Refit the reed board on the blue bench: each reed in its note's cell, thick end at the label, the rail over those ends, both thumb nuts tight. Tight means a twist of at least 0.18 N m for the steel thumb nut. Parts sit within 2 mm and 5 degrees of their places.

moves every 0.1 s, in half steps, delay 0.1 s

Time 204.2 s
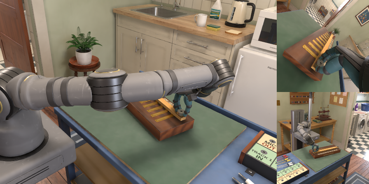C530 R545611416499600500451499587021t512523605i520557606m505556605e488564366

R500500498498560500500t502516495i499490497m500491497e476478421
R500500498498602500500
R498500498500630500500t503517495i499491498
R498500498500640500500t503516495m499492497
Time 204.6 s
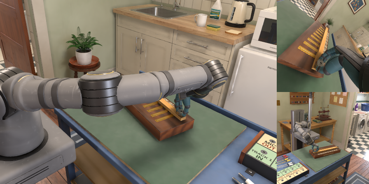C530 R545612416500600499491501600019t512524604i520555605m506555605e483558352

R498500500502642500500
R498504502500642500500
R496506502500640500500
R496506500500636498500
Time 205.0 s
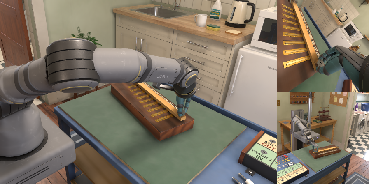C530 R545612417498600498565502576018t511523604i520554606m505554605e472536353

R498504498500628498500
R500500498502622496500t506517495m500493498e437430676
R502498498502624498500
R502498498500630496500
